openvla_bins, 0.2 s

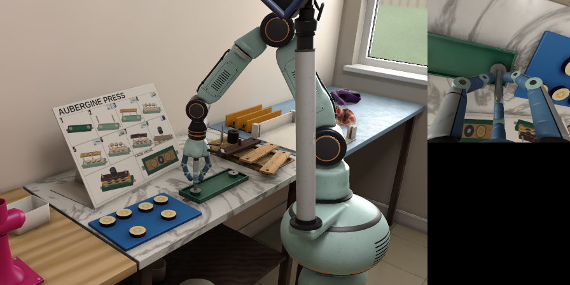R -62 122 1526, -5 93 35, -85 14 -50, 19, tips 0 -18 146, 15 9 147, -15 9 146. Base. Camera 721, 5 -93 -36

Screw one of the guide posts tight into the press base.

128 128 128 132 48 97 36 128 128 128 128 128 128 128 128 128 128 128 128
